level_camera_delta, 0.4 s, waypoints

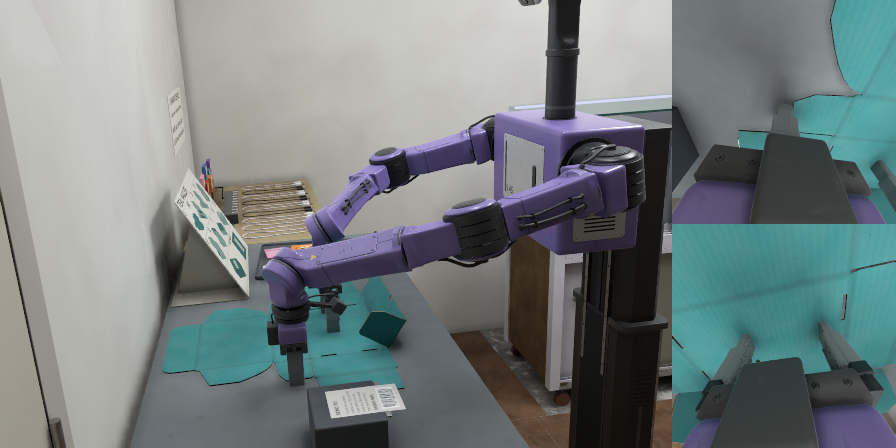R -49 610 1334, -1 100 0, -14 0 99, 94. L -109 612 1077, 0 100 0, -8 0 100, 0. Base. Camera 624, -2 28 96, 100 6 0

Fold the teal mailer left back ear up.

R500508500500500499501 L500500507498500525500 B500500500
